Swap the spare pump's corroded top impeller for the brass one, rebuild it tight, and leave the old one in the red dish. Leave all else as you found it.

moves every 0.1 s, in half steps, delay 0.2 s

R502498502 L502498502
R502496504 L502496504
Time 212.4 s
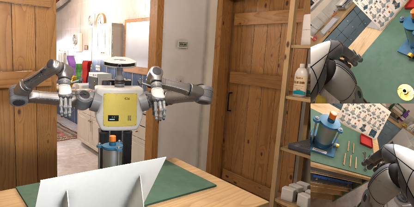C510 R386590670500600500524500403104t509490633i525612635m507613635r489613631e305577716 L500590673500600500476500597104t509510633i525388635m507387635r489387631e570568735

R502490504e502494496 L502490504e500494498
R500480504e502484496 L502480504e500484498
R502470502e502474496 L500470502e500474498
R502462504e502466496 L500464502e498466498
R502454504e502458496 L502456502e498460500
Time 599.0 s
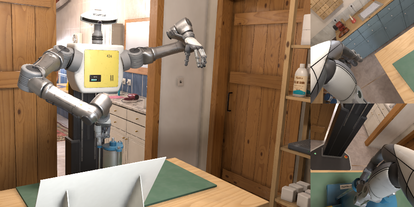C510 R437615618499600499512501599001t518539622i519563624m507548568r488547561e362541609 L546523695500600500444500583104t509510633i525388635m507387635r489387631e550494801

R496498499501610496500t500507497
R498498499501570496500t500507497
R497498501499528496500t500507497
Rt500507498
Rt500505498i501495498
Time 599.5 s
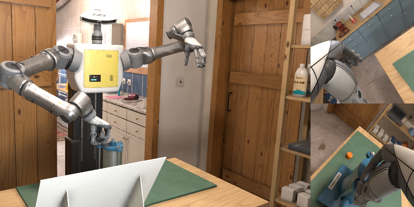C510 R437615618499600500581500558001t518539622i519563624m507548568r488547561e339539612 L546523695500600500444500583104t509510633i525388635m507387635r489387631e551494801

Rt499503499i500497499m500500501
R497498501500490500500t500501500i500498500
R499498502500476500500t500501500i500499500m500500499
R500500500500448500500t500499500i500500499m500500499
R500500500500418500500i500501499
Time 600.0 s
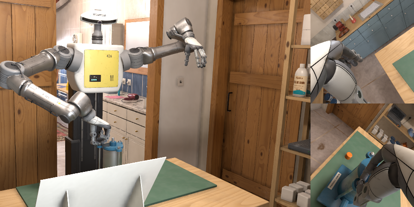C510 R437615618500600500579500561002t518538622i519564624m507548569r488547561e339539613 L546523695500600500444500583104t509510633i525388635m507387635r489387631e551494801

R501500503500398500500t500499499
R501500504499392502500t500498500i500501500
R501498504499392502500t500497500i500502500
R499498504499392502500t500498500
R497498503497390501500
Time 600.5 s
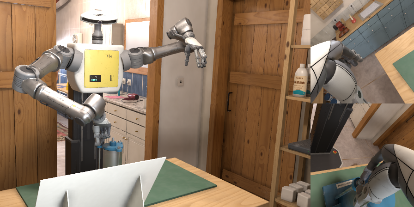C510 R437615618501600500521499598004t517537622i518566623m507548568r488547561e356543610 L546523694500600500444500583104t509510633i525388635m507387635r489387631e551494801

R496498505497390503500
R497496503497390503500m500500502r500499502
R497496503497390503500m500499505r500498504
R497496503497390501500m500498507r500499506e569450503
R495496502497390501500t500499500m500499508r501499506
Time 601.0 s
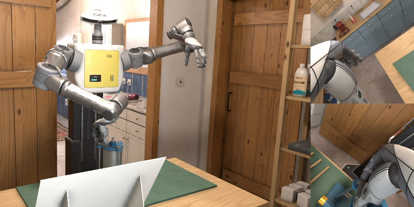C510 R437615618501600501424501565007t517535622i518568624m507548569r488546562e378538609 L546523695500600500444500583104t509510633i525388635m507387635r489387631e551494801

R496494501497392501500m500500507r501499506
R497498503497392501500e535454504
R499500504497390501500t499496501
R497500503497390501500t499495502
R496500501497390501500t500499501
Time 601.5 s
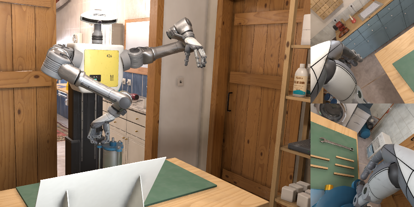C510 R437615618501600501404501473006t517535621i518568624m507547579r489544570e389526609 L546523694500600500444500583104t509510633i525388635m507387635r489387631e550494801

R494500498499392502500m500500501r500500501
R494500498500392500500e464468494
R494500498501392498500 Le505506493
R494498500499392497500
R496496499499392497500
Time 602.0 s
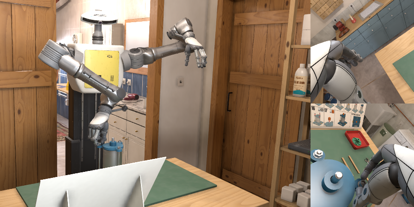C510 R437616618500600501469500405008t517533622i518568624m507547580r489544571e387515608 L547523695500600500444500583104t509510633i525388635m507387635r489387631e551495801

R496500501501392498500
R498498499501392498500
R496498499501392498500
R496498499501394498500e434466506
R496496499503420499500e443486505
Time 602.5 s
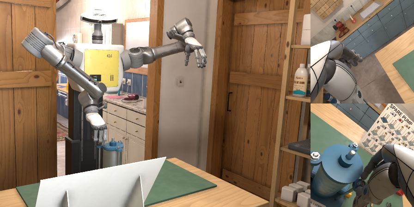C510 R437616618499600500562500422008t517533622i518568624m507547580r489544571e370503607 L546523695500600500444500583104t509510633i525388635m507387635r489387631e551494801

R496496499503460497500
R498498499
hold
Rt500501500
Rt501504500i500496500
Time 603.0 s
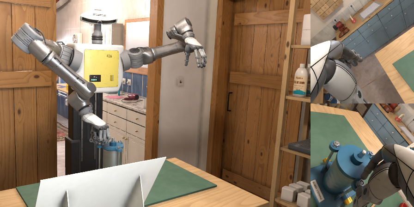C510 R436615617500600500591500458008t517533622i518568624m507547580r489544571e359499609 L546523694500600500444500583104t509510633i525388635m507387635r489387631e551495801

Rt501505500i500495500
Rt501505500
Rt500501500i500495500
R499500502t500501500i500499500
Rt501505498i501496498r500500499
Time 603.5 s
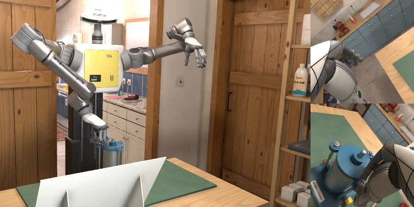C510 R436615617500600501591500458002t517537623i519564624m507547580r489544571e359499609 L546523695500600500444500583104t509510633i525388635m507387635r489387631e551494801

Rt501509496i501493496m500500497r500500497
Rt501512496i502491496
R499498502498514499500t501511496m500500496r500500497e491522497
R499498502498538499500t501510497m500500497r500500497
R499498502500568500500t501511496m500500497r500500497
R499498504500594500500t501511496m500500497r500500497
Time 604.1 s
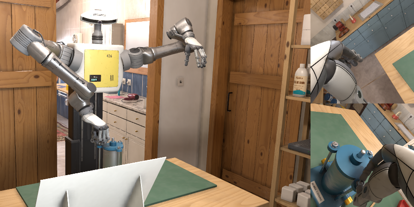C510 R436615617500600500587500451000t518538622i520562623m507547576r489544568e358501608 L546523695500600500444500583104t509510633i525388635m507387635r489387631e551494801

R499498504500612500500t501511496m500500497r500500497e569556491
R501500504500616500500e593548495
R502498505499618502500t501510497m500500497r500501497
R501498504499618504500
R501498504499618504500
